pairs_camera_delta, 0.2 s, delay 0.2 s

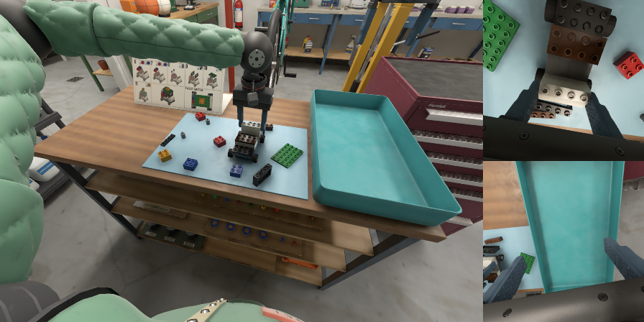R 377 -318 469, 0 69 72, 99 8 -8, 110. L 34 -119 590, 0 69 72, -95 -21 21, 63. Camera 416, 0 -69 -72

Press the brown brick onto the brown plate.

R: position x=+0 y=+0 z=+0 rotation rx=+0.1 ry=+0.0 rz=+0.0 | L: position x=+0 y=-4 z=-4 rotation rx=-0.1 ry=+0.1 rz=+0.2 grip=+10
